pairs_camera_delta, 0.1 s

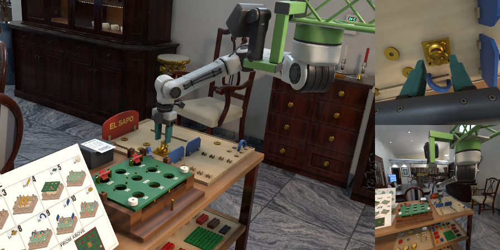R -101 55 1689, -8 93 35, 80 27 -54, 42. Base. Camera 720, 8 -93 -35

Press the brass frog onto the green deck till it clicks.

position x=-1 y=+16 z=+6 rotation rx=+0.0 ry=+0.0 rz=+0.1 | base forward=+0 left=+0 turn_left=+0.0
